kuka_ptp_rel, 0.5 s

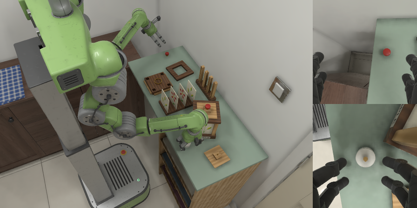R joints 26 -32 59 73 139 128 117, 379 -321 46, 1 9 -100, 99 -14 0, 56, tips 18 -36 146, 18 36 147, -18 36 147, -18 -36 147. L joints 19 -11 50 76 28 -97 97, 586 381 168, 53 21 -82, 2 -97 -23, 126, tips 18 74 147, 18 -74 147, -18 -74 147, -18 74 147. Torso joints 826. Base. Camera -61 -776 1188, 29 53 -80, 87 -49 -1

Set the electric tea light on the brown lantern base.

R: PTP_REL {A1 0.06, A2 1.64, A3 -3.57, A4 -0.62, A5 2.45, A6 -4.08, A7 2.20}
R: GRIP(55.9)
